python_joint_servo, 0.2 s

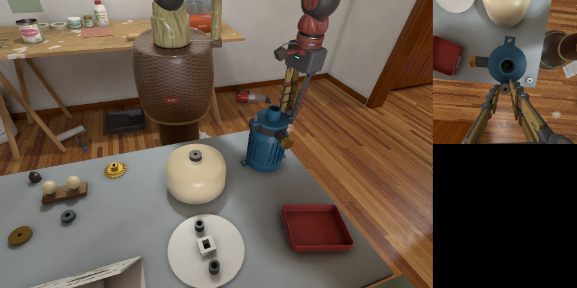R joints -39 22 31 77 1 51 -76, 525 399 205, -1 0 -100, -91 -42 1, 25. Torso joints 257. Base. Camera 1147 142 583, -76 5 -64, 4 100 3
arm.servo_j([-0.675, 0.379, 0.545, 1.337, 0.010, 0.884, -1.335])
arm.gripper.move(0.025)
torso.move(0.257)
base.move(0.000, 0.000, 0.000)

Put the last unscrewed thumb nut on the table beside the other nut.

arm.servo_j([-0.674, 0.368, 0.546, 1.345, 0.011, 0.879, -1.816])
arm.gripper.move(0.022)
